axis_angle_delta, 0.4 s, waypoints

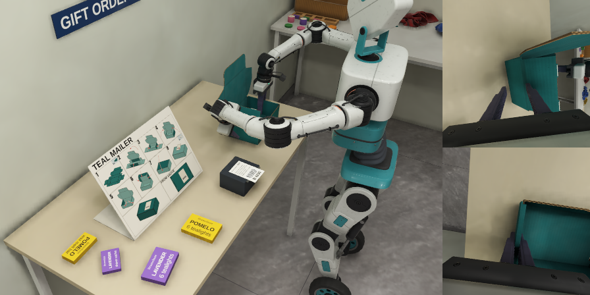R 504 -105 23, 3 1 -100, 6 100 1, 9. L 509 165 86, -4 -66 -75, -4 -75 66, 54. Base. Camera -17 1540 1135, 32 -72 -62, -91 -41 0

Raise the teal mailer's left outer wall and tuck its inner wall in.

right position: 0.0 0.0 -0.2; rotation: -0.85 0.50 -0.18 0.8; gripper: 0.6
left position: -0.2 -4.1 0.5; rotation: 0.99 -0.15 -0.01 3.3; gripper: 5.4
base: 0.0 0.0 0.0
